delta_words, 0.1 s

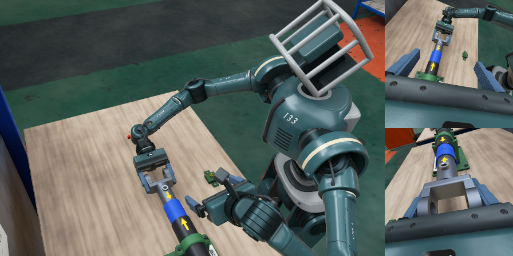R -87 918 765, 41 30 -86, -90 0 -43, 83. L 59 663 539, -38 52 76, 87 -7 49, 110. Base. Camera 1021, 1 66 75, 100 -2 0

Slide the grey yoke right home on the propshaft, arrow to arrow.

R right 6 up 4 near 12 tipnear 1 close 10 L right 1 near 1 B500500500
